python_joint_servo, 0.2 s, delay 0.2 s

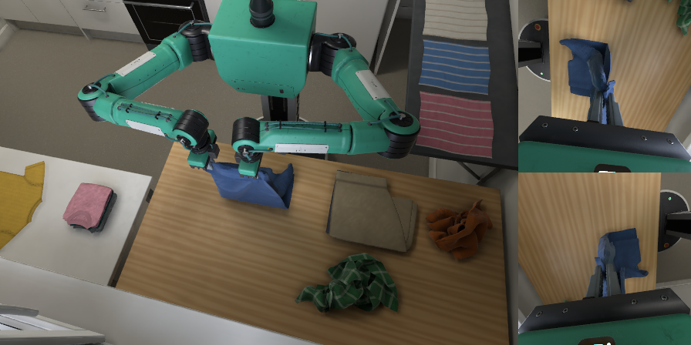R joints 100 29 -80 107 103 -101 -10, 513 -77 1084, 0 0 -100, -100 0 0, 7. L joints 107 29 -87 106 106 -96 -12, 516 71 1086, 1 1 -100, 100 0 1, 7. Torso joints 588. Base. Camera 916 263 1984, -40 -18 -90, -23 97 -9
right.servo_j([1.753, 0.514, -1.401, 1.861, 1.801, -1.766, -0.183])
right.gripper.move(0.007)
left.servo_j([1.859, 0.502, -1.525, 1.847, 1.852, -1.683, -0.209])
left.gripper.move(0.007)
torso.move(0.588)
base.move(0.000, 0.000, 0.000)

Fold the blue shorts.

right.servo_j([1.745, 0.513, -1.406, 1.851, 1.790, -1.762, -0.195])
right.gripper.move(0.005)
left.servo_j([1.850, 0.500, -1.530, 1.837, 1.842, -1.679, -0.217])
left.gripper.move(0.004)
